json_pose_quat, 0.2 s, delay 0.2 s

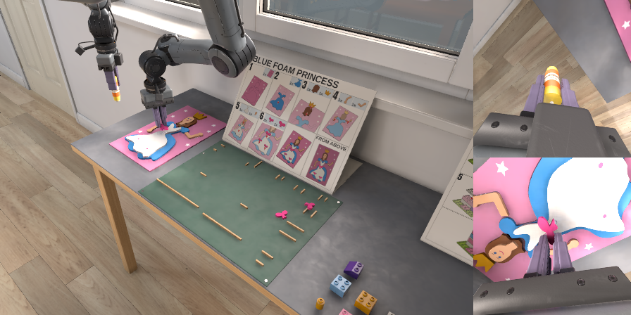R 241 8 758, 0 0 -100, -75 66 0, 11. L 310 233 829, 0 0 -100, -94 -34 0, 26. Base. Camera -641 -607 1391, 75 28 -60, 36 -93 0
{"right": {"position": [0.241, 0.008, 0.758], "rotation": [0.002, 0.414, -0.910, 0.000], "gripper": 0.011}, "left": {"position": [0.310, 0.233, 0.829], "rotation": [0.000, -0.819, 0.573, 0.003], "gripper": 0.026}, "base": [0.000, 0.000, 0.000]}

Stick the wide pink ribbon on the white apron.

{"right": {"position": [0.241, 0.007, 0.750], "rotation": [0.000, 0.396, -0.918, 0.000], "gripper": 0.009}, "left": {"gripper": 0.015}}
